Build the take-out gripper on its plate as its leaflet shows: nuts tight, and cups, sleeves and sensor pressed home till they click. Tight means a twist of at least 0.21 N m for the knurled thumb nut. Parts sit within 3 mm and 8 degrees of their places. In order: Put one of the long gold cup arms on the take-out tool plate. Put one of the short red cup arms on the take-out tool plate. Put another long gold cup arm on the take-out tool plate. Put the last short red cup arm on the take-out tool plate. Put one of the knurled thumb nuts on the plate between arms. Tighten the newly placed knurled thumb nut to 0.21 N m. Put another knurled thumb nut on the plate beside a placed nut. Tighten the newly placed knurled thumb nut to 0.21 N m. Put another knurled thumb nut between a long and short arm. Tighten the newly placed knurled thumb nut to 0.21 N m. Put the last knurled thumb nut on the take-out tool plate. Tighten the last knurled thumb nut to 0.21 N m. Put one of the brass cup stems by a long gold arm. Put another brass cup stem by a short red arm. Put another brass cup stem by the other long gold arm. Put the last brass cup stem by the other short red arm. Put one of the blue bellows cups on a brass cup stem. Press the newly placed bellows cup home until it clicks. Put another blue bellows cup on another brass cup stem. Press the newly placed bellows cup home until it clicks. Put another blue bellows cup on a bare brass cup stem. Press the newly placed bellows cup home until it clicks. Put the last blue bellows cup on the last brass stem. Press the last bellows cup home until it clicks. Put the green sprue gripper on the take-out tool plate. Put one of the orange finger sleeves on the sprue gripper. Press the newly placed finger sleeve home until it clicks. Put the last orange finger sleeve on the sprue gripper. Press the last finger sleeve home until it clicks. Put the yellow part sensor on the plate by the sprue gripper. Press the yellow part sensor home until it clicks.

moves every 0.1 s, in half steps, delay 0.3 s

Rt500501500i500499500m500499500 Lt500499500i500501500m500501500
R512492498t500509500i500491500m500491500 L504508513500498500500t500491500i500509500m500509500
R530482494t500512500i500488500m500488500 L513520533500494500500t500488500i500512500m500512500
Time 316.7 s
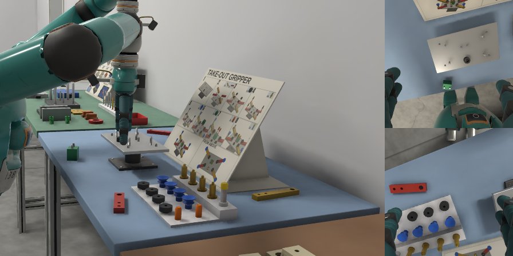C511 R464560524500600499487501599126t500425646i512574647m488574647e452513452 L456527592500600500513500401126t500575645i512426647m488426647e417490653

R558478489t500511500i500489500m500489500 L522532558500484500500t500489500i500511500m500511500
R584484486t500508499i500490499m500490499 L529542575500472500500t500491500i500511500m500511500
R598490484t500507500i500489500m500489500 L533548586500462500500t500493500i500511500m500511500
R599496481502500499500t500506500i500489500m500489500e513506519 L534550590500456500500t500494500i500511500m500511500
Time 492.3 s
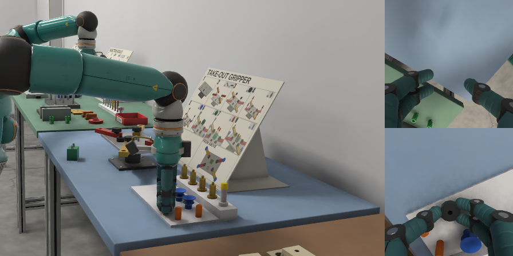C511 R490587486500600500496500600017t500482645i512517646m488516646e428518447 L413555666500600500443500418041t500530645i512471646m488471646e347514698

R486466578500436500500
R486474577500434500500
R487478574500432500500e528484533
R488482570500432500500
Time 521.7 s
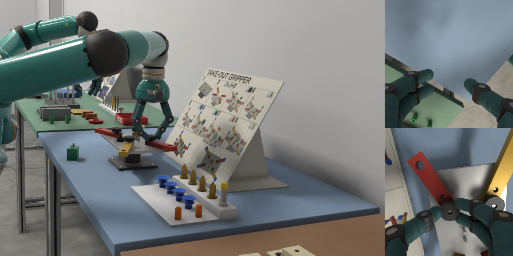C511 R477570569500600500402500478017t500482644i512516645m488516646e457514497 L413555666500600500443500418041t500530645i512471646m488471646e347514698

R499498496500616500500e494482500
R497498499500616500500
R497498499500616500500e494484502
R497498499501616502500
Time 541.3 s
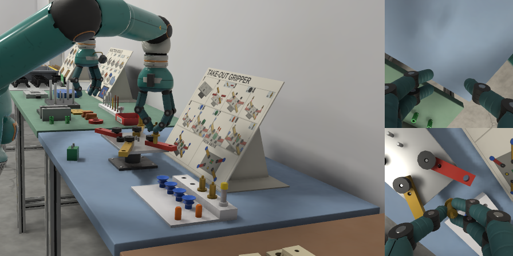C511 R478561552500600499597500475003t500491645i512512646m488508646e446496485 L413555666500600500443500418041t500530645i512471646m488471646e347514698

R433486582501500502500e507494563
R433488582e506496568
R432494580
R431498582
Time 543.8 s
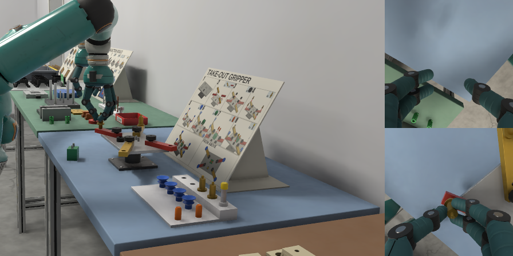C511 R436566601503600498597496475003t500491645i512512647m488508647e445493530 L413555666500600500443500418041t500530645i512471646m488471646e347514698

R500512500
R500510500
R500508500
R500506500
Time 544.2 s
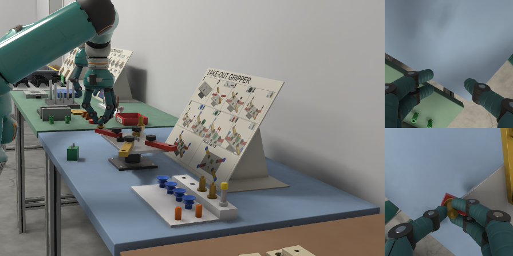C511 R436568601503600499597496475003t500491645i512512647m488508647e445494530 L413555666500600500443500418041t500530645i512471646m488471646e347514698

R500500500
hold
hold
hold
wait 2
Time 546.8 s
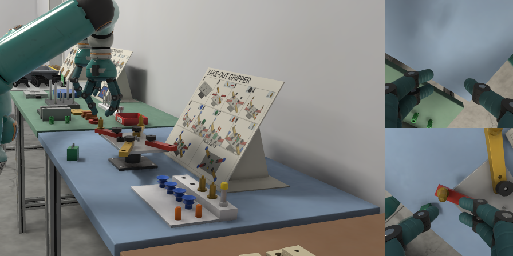C511 R440560597503600499597496475028t500477646i512522647m488522647e446492524 L413555666500600500443500418041t500530645i512471646m488471646e347514698

R565510417
R567510416
R564510415
R566510414500500500500
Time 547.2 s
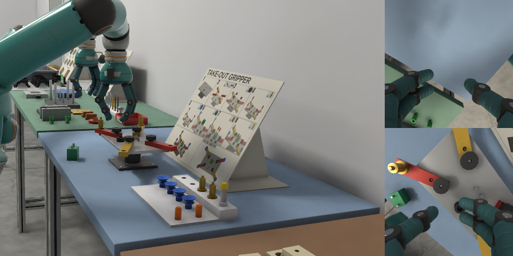C511 R455562578502600499597498475028t500477646i512522647m488522647e449496502 L413555666500600500443500418041t500530645i512471646m488471646e347514698

R565512417e493520435
R567514416e488516441
R565514417500500500500
R565514417
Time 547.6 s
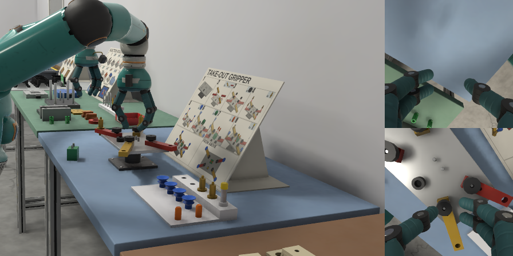C511 R467564562502600500597498475028t500477646i512522647m488522647e450500490 L413555666500600500443500418041t500530645i512471646m488471646e347514698

R565514417
R565514417
R567514416501500502500e493516473
R565516417
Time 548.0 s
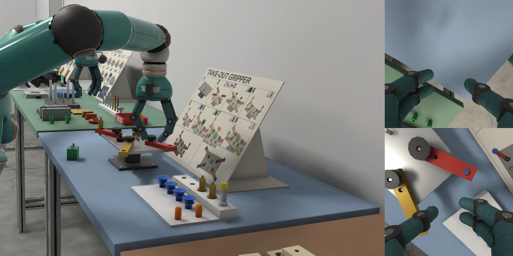C511 R481567544501600500597499475028t500477646i512522647m488522647e447505478 L413555666500600500443500418041t500530645i512471646m488471646e347514698

R564514419
R562516420
R555512431
R543510445
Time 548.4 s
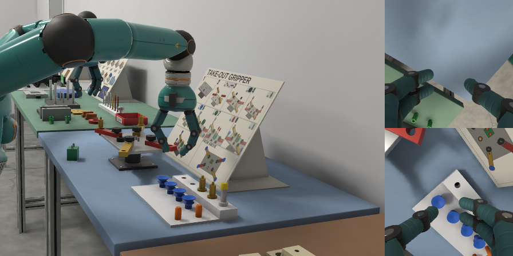C511 R495570526500600501597500475028t500477646i512522647m488522647e446509471 L413555666500600500443500418041t500530645i512471646m488471646e347514698

R528508463
R513504483
hold
hold
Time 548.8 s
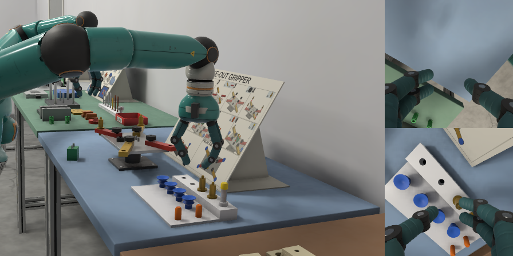C511 R507573512500600501597500475028t500477646i512522647m488522647e446513468 L413555666500600500443500418041t500530645i512471646m488471646e347514698

hold
hold
R501518502t500501500i500499500m500499500e501496504
R501534504t500505499i500496499m500496499e506504504
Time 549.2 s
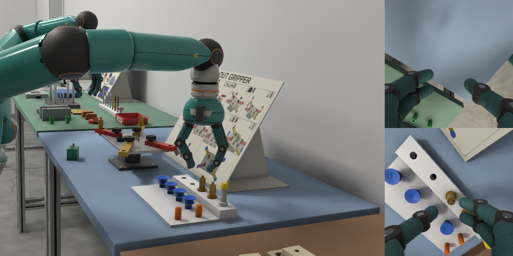C511 R508573509500600500597500475028t500477646i512522647m488522647e446513468 L413555666500600500443500418041t500530645i512471646m488471646e347514698

R503538503t500503500i500497500m500497500
R502532499t500503499i500497499m500497499
R499526498t500501500i500499500m500499500
R500518500
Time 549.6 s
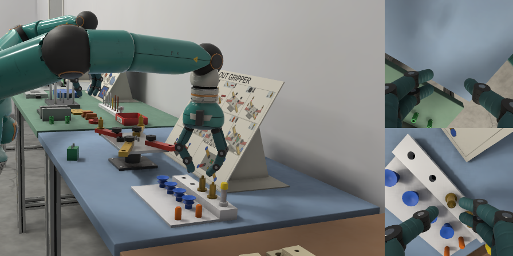C511 R508577510500600500597500475026t500478645i512521647m488521647e446513469 L413555666500600500443500418041t500530645i512471646m488471646e347514698

R500510500
hold
hold
Rt500503500i500496500m500497500
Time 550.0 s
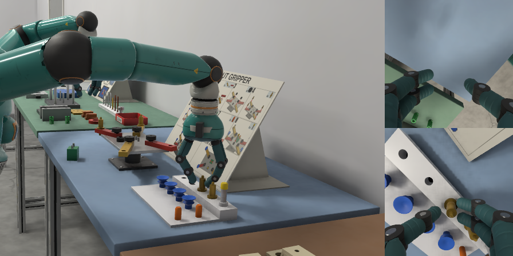C511 R509583510500600500597500475021t500481645i512519646m488519646e447516469 L413555666500600500443500418041t500530645i512471646m488471646e347514698

Rt500504500m500496500
Rt500504500i500496500m500496500
Rt500504500i500495500m500496500
Rt500504500m500496500
Rt500504500i500495500m500496500
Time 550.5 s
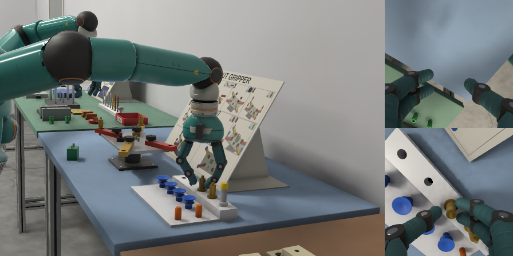C511 R509583510500600500597500475017t500483645i512516646m488517646e447516469 L413555666500600500443500418041t500530645i512471646m488471646e347514698

Rt500504500i500495500m500496500
Rt500504500i500495500m500496500
Rt500499500i500501500m500495500
Rt500502499i500498499m500498499
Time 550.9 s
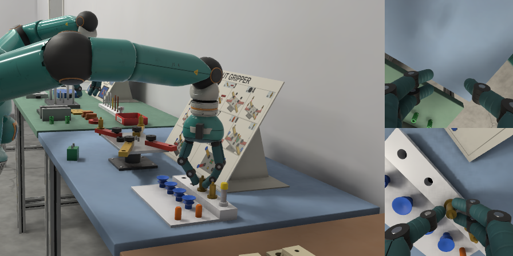C511 R509583510500600500597500475007t500488645i512511647m488512646e447516468 L413555666500600500443500418041t500530645i512471646m488471646e347514698

Rt500506497i500495497m500497498
Rt500505498i500496499m500499499
Rt500505498i500496499m500498499
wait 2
R500486500
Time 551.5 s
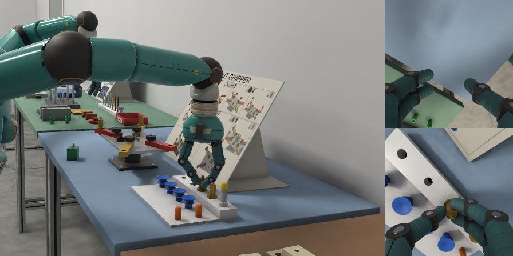C511 R509583510500600500597500475004t500489645i512510646m488510646e447516468 L413555666500600500443500418041t500530645i512471646m488471646e347514698

R500474500
R500466500
R497464503
R482460510t500505498i500495498m500497499
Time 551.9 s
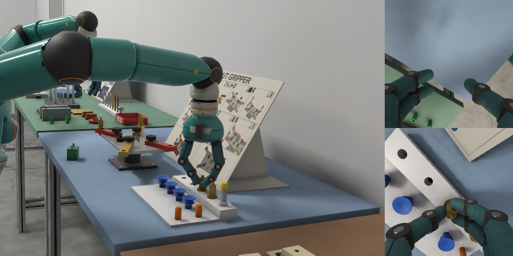C511 R509582510500600500597500475004t500489645i512510647m488510646e447516468 L413555666500600500443500418041t500530645i512471646m488471646e347514698

R465456520498500501500
R442454534t500506498m500496499e482474489
R423458547e478472486
R412466551e478478484
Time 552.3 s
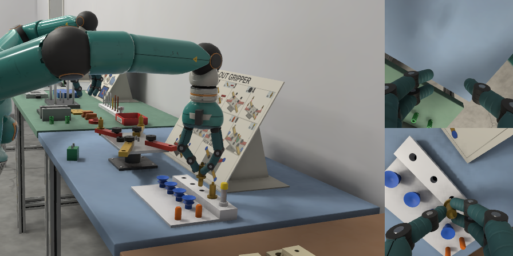C511 R507574511500600500597500475004t500489645i512510647m488510646e446513468 L413555666500600500443500418041t500530645i512471646m488471646e347514698

R408472554i500494498m500496498e482480489
R407478555
R407480557
R410486553
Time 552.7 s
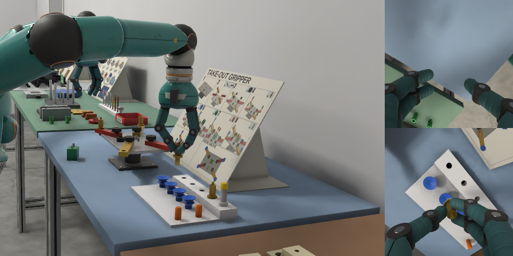C511 R490565521501600499597499475003t500490645i512510647m488510647e441507465 L413556666500600500443500418041t500530645i512471646m488471646e347514698

R418492551
R433500539
R453506529
R475504515
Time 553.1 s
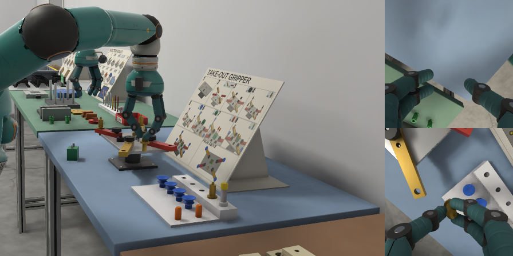C511 R470561532501600499597499475003t500490645i512509647m488509646e440504465 L413555666500600500443500418041t500530645i512471646m488471646e347514698

hold
R500500500
hold
hold
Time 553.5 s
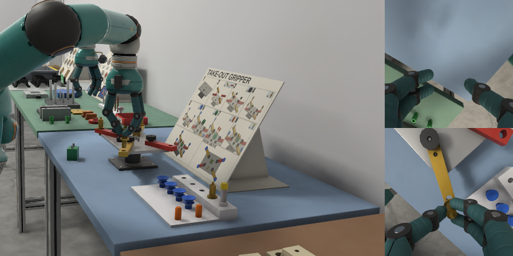C511 R462562537500600499597499475003t500490645i512509647m488509646e440503467 L413555666500600500443500418041t500530645i512471646m488471646e347514698

R500502500501500497500
R498502501503500495500
R498502501504500494500
R498504501
R500508500501502497500
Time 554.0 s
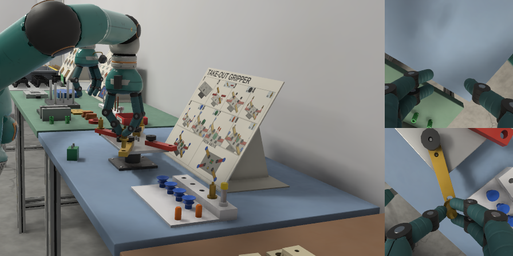C511 R461562538501600500597499475003t500490645i512509647m488509646e440503466 L413555666500600500443500418041t500530645i512471646m488471646e347514698

R500510500
R500510500500500500500
R500510500
R500510500
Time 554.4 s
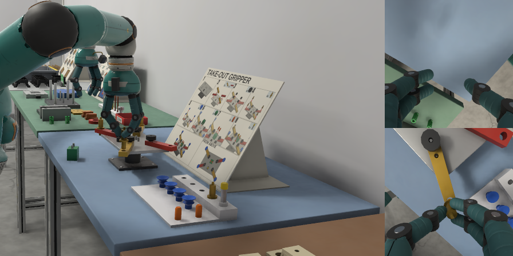C511 R461563538504600502597497474003t500490645i512509647m488509646e439504465 L413555666500600500443500418041t500530645i512471646m488471646e347514698

R500510500
R500510500
R500510500e499496503
R500510500
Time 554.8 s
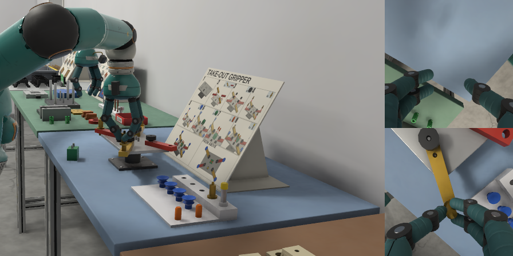C511 R461565538504600502597497474003t500490645i512509647m488509646e439504465 L413555666500600500443500418041t500530645i512471646m488471646e347514698

R501510502i500494497m500497499
R500510500
R502510499
hold
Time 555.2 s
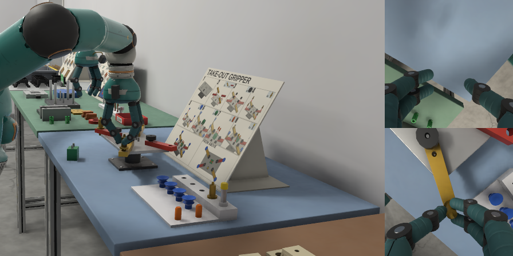C511 R461568538504600502597497475003t500490645i512509647m488509646e439504465 L413555666500600500443500418041t500530645i512471646m488471646e347514698

R500500500
hold
R500500500
hold
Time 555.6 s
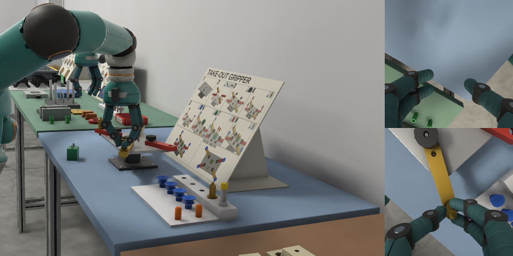C511 R461569538504600502597497475003t500490645i512509646m488509646e440505465 L413555666500600500443500418041t500530645i512471646m488471646e347514698

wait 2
Rt500504498i500496498m500498499
Rt500502500i500498500m500499500
Rt500499500i500501500m500501500
Rt500498500i500502500m500502500
Rt500497500i500503500m500503500
Rt500496500i500504500m500505500
Rt500495500i500506500m500506500
hold
Ri500503500
Ri500501500
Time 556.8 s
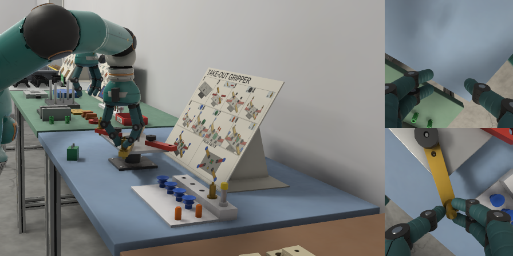C511 R461569538504600502597497475009t500486645i512512647m488512646e440505465 L413555666500600500443500418041t500530645i512471646m488471646e347514698

R500498500t500496500i500503500m500503500
R500484500t500495500i500504500m500504500
R500468500
R503458497
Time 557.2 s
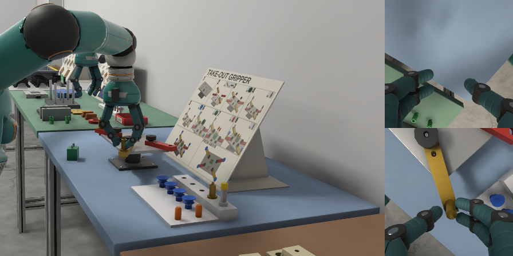C511 R461569538504600502597497475018t500482645i512517647m488517646e440505465 L413555666500600500443500418041t500530645i512471646m488471646e347514698

R508458493t500498500i500502500m500502500
R525468481
R544482466500498500500
R564496451498496501500
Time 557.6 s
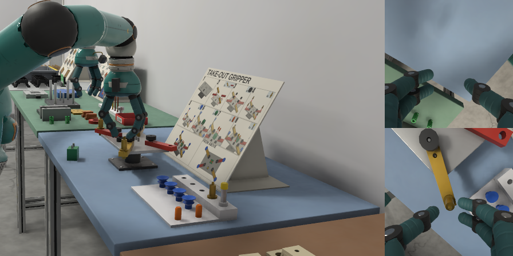C511 R462561537504600502597497474026t500478645i512521647m488521646e439503465 L413555666500600500443500418041t500530645i512471646m488471646e347514698

R576508443499496503500
R581516439499496503500e499514490
R582520436498496501500e502514493
R582522436498496501500e506514498
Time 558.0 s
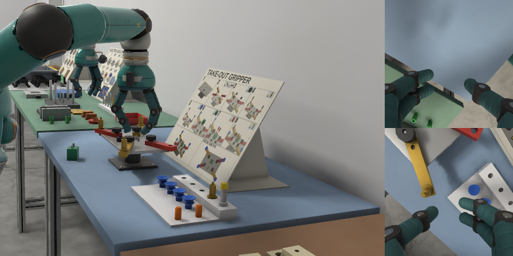C511 R472559529503600502597497476028t500477645i512522647m488522646e438505462 L413555666500600500443500418041t500530645i512471646m488471646e347514698

R581528439498496501500e512514504
R581530441498494501500e516514511
R579530442
R574530443498496501500
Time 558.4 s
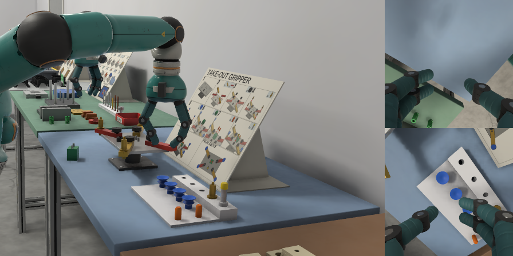C511 R490564516501600501598499479028t500477645i512522647m488522646e438508461 L413555666500600500443500418041t500530645i512471646m488471646e347514698

R569526447
R556522458499498498500
R540518470499498498500
R520510485
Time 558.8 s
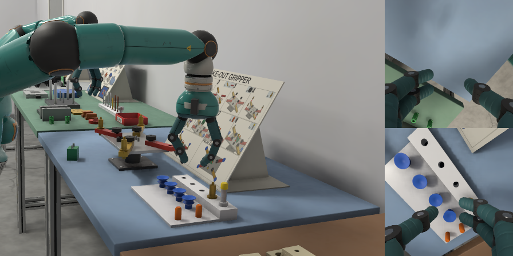C511 R508571502499600500598501483028t500477645i512522647m488522646e444513465 L413555666500600500443500418041t500530645i512471646m488471646e347514698

R507502496
hold
R500500500
R500502500t500503500i500497500m500497500
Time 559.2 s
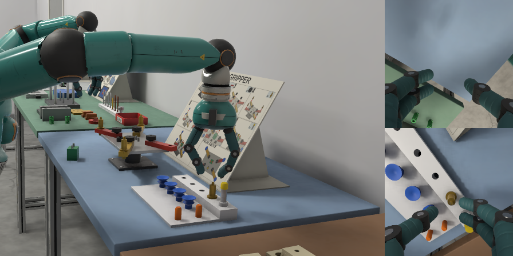C511 R514573498500600500599500484028t500477645i512522647m488522646e446515467 L413555666500600500443500418041t500530645i512471646m488471646e347514698

R500516500t500503499i500498499m500499500
R500532500t500502500i500498500m500499500
R500538500t500502500i500498500m500499500
R500534500t500505499i500496499m500497499
R500528500t500501500i500499500m500499500
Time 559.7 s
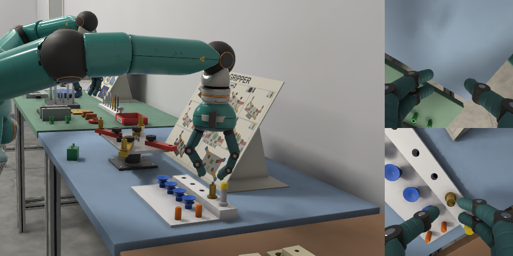C511 R514575498500600500599500483024t500479645i512520646m488520646e446515467 L413555666500600500443500418041t500530645i512471646m488471646e347514698

R500520500t500503499i500497499m500497499e503502501
R500512500t500498501i500501501m500500501e501494504
Re501496502
hold
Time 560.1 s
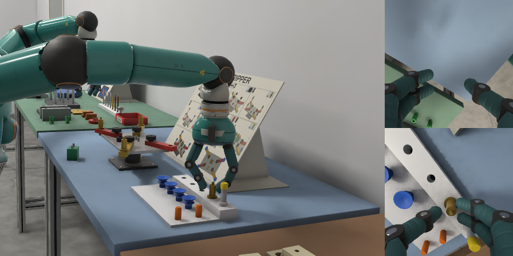C511 R514582498500600500599500483020t500482645i512517646m488519646e447518467 L413555666500600500443500418041t500530645i512471646m488471646e347514698

R500500500t500503500i500497500m500497500
Rt500505500i500495500m500495500
Rt500505500i500495500m500495500
Rt500505500i500495500m500495500
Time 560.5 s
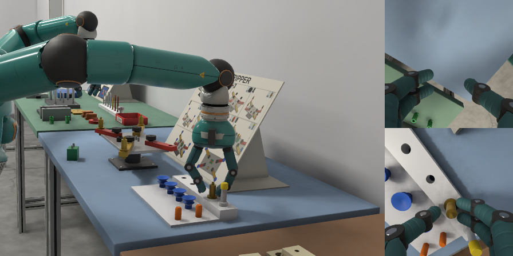C511 R514583498500600500599500483021t500480646i512518647m488519647e447517467 L413555666500600500443500418041t500530645i512471646m488471646e347514698

Rt500505500i500495500m500495500
Rt500505500i500495500m500495500
Rt500505500i500494500m500495500
Rt500499500i500500499m500495500
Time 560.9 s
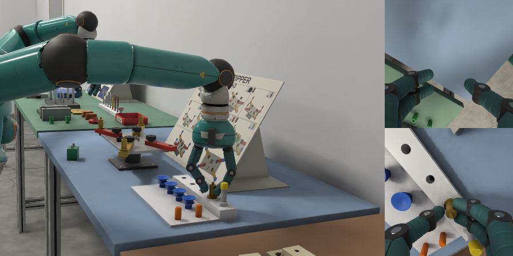C511 R514583498500600500599500483008t500487645i512512647m488512647e447517467 L413555666500600500443500418041t500530645i512471646m488471646e347514698

Rt500503499i500497499m500498499
Rt500506497i500495497m500497498
Rt500508497i500494498
Rt500506498i500495498m500498499
hold
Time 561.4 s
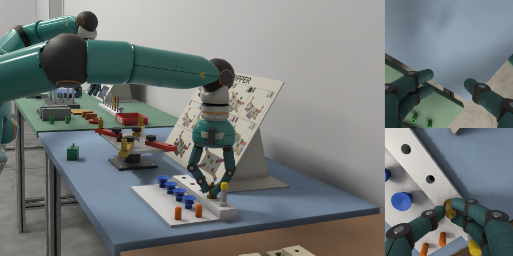C511 R514583498500600500599500483005t500488646i512511647m488509647e447517467 L413555666500600500443500418041t500530645i512471646m488471646e347514698

hold
R500486500t500505498
R500474500
R500468500i500494498m500497499
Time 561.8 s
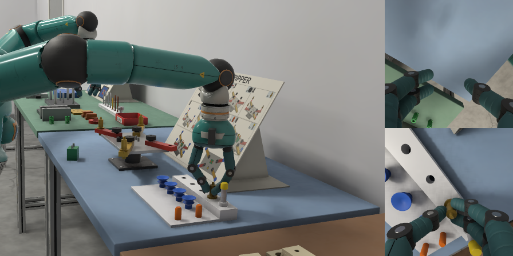C511 R514583498500600500599500483003t500489646i512511647m488509646e447517467 L413555666500600500443500418041t500530645i512471646m488471646e347514698

R499468503
R492462515
R486458532
R475458557
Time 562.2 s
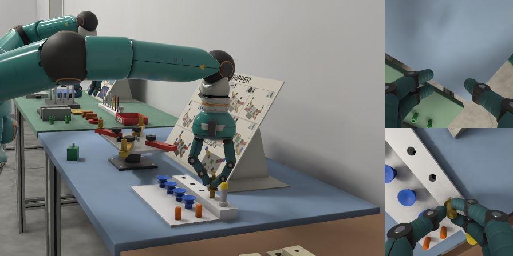C511 R514578498500600500599500483003t500489646i512511647m488509646e446516467 L413555666500600500443500418041t500530645i512471646m488471646e347514698

R467462579t500506497
R461468591e507476527
R460472596e509476533
R459478598e513478540
